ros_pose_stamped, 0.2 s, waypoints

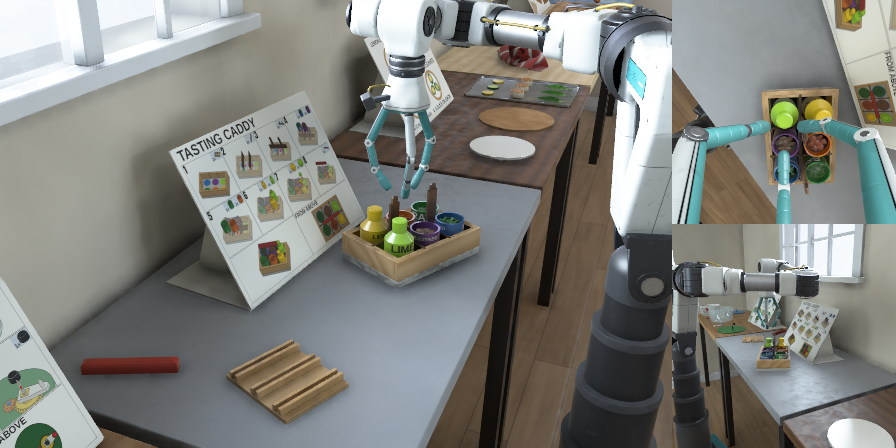R 397 -125 176, 0 0 -100, 27 -96 0, 39, tips 0 -26 199, 22 13 199, -22 13 199. Base. Camera 321 1086 693, 14 -89 -44, -99 -16 0
pose: {position: {x: 0.3966, y: -0.1254, z: 0.1762}, orientation: {x: 0.991, y: 0.137, z: -0.001, w: 0.001}}
gripper: {position: 0.0388}
thumb: {thumb_x: 0.0000, thumb_y: -0.0262, thumb_z: 0.1991}
index: {index_x: 0.0223, index_y: 0.0129, index_z: 0.1991}
middle: {middle_x: -0.0222, middle_y: 0.0125, middle_z: 0.1989}
base: {forward: 0.0000, left: 0.0000, turn_left: 0.000}

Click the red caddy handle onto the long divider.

pose: {position: {x: 0.3972, y: -0.1235, z: 0.1759}, orientation: {x: 0.991, y: 0.134, z: 0.000, w: 0.000}}
gripper: {position: 0.0390}
thumb: {thumb_x: 0.0000, thumb_y: -0.0257, thumb_z: 0.1986}
index: {index_x: 0.0223, index_y: 0.0132, index_z: 0.1990}
middle: {middle_x: -0.0223, middle_y: 0.0125, middle_z: 0.1988}
base: {forward: 0.0493, left: 0.0855, turn_left: 0.175}
